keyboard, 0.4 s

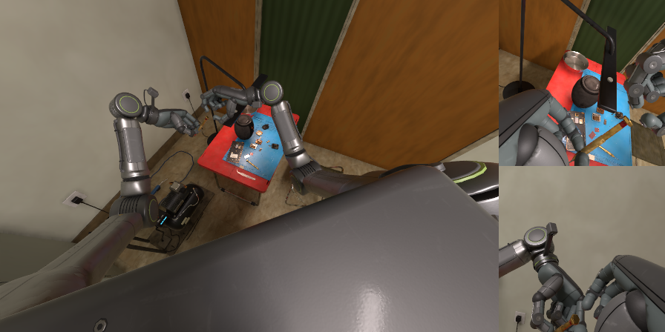R -150 440 490, -66 71 -24, -72 -53 45, 10, tips 20 36 128, 21 76 129, 8 52 88, -12 48 79, -26 47 71. L -200 506 465, 74 59 -31, -8 -38 -92, 0, tips 21 -43 127, 22 -64 130, 8 -53 75, -12 -51 67, -26 -50 61. Camera 804, 0 85 52, 100 0 0

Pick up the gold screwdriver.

R> a12 f7 s4 k1 q1 l2 x1
